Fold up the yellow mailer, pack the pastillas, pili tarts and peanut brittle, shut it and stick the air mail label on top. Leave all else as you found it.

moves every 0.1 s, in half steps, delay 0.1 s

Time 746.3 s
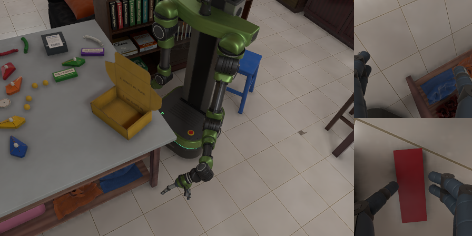C550 R471959632483597482415495552054t500465646i512536647m488536648e508837618 L531864414474595483404473498126t500575646i512426647m488426647e581826507

R507510507518500486500m500502499
R507516507514502489500
R505522505512502491500
R505534505
R503542504
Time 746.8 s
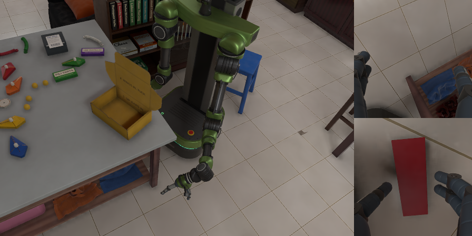C550 R473962634491599492415497553066t500458646i512541647m488541646e507837620 L531864414474595483404473498126t500575646i512426647m488426647e581826507

R502536502
hold
hold
Rt500504500i500496500m500496500
Rt500505500i500495500m500495500
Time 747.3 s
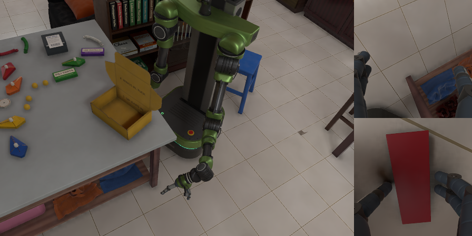C550 R473968634493600494415497553066t500458646i512541647m488541646e500837624 L531863414474595483404473498126t500575646i512426647m488426647e581826507

Rt500505500i500495500m500495500
Rt500505500i500495500m500495500
Rt500505500i500495500m500495500
Rt500505500i500495500m500495500
Rt500505500i500495500m500495500
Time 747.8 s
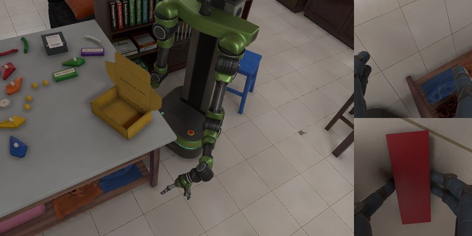C550 R473968634493600494415497553053t500464646i512535647m488534646e500837624 L531864414474595483404473498126t500575646i512426647m488426647e581826507

Rt500501500i500499500m500499500
Rt500505499i500497499m500497500
Rt500510498i500493499m500494499
Rt500512497i500491498m500492498
hold
Rt500511498i500490498m500490498
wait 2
R500486500
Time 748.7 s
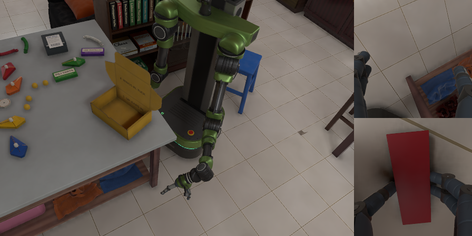C550 R473968634493600494415497553048t500467645i512532647m488532646e500837624 L531864414474595483404473498126t500575646i512426647m488426647e581826507

R500470500
R500446500
R502428500
R502416500
R502414500
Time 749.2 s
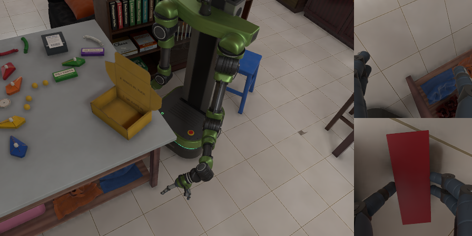C550 R473960634493600494415497553048t500467645i512532647m488532646e507837619 L531864414474595483404473498126t500575646i512426647m488426647e581826507

R500434500
R500460500
hold
hold
hold
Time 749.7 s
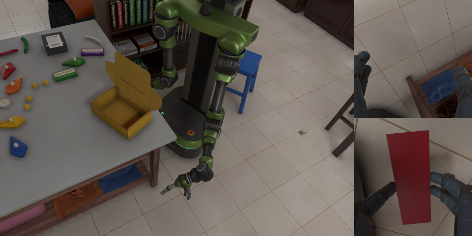C550 R473950634493600494415497553048t500467645i512532647m488532646e517836613 L531864414474595483404473498126t500575646i512426647m488426647e581826507

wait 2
R500496500 L500496500
R500490500e500492500 L500490500e500492500
R500482500e498482500 L500480500e500482500
R500472500e498472502 L500470502e500472500
R500464500e496464503 L500462502e500462500
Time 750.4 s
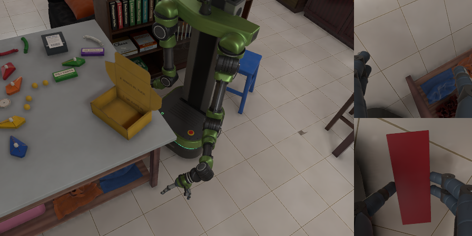C550 R473948634493600494415497553048t500467645i512532647m488532646e517834613 L531861414474595483404473498126t500575646i512426647m488426647e581824507

R500456500e498456502 L500454502e500454500
R500448500e498448500 L500446502e500448500
R500438500e502442500 L500438500e500442498
R500430500e505440497 L500428500e500440498
R500428500e507438496 L500426500e500438498
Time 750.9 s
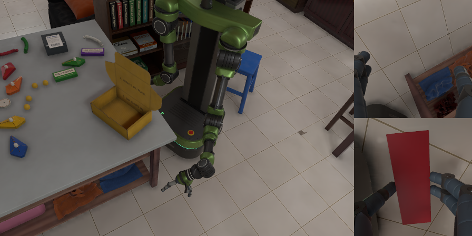C550 R473938634493600494415497553048t500467645i512532647m488532646e518825613 L531851414474595483404473498126t500575646i512426647m488426647e581814507

R500432502e504440499 L500430502e500440498
R500436502e502440500 L500434502e500440500
R500440502e500440500 L500438502e500440500
R500440500e500440500 L500438500e500440500
R500438500e500440500 L500438500e500440500
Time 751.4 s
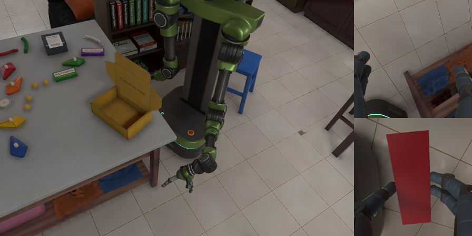C550 R473926634493600494415497553048t500467645i512532647m488532646e518815613 L531840414474595483404473498126t500575646i512426647m488426647e581805507

R500440500e498440502 L500440500e500440500
R500440500e498440500 L500438502e500440500
R500442500e498440502 L500440502e500440500
R500440500e498440500 L500438502e500440500
R500440500e498440502 L502440502e500440500
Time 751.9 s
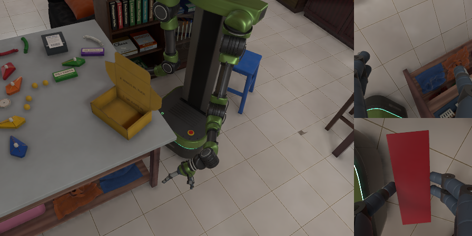C550 R473915634493600494415497553048t500467645i512532647m488532646e518804613 L531829414474595483404473498126t500575646i512426647m488426647e581794507

R500438500e500440500 L502436500e500438500
R500440500e500440500 L502438500e500440500
R500440502e500440500 L500438500e500440500
R500442502e498442500 L500440502e500440500
R500442502e498440500 L500440502e500440500
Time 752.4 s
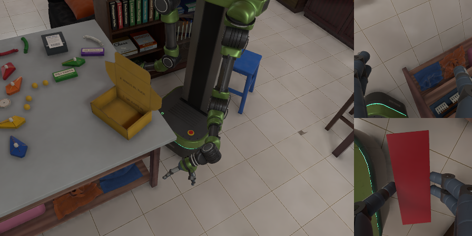C550 R473904634493600494415497553048t500467645i512532647m488532646e518793613 L531817414474595483404473498126t500575646i512426647m488426647e581782507

R500438500e500440500 L500438502e500440500
R500440500e500440500 L500438502e500440500
R500440500e500440500 L500440502e500440500
R500440500e500440500 L500438502e500440500
R500440502e498440500 L500438502e500440500
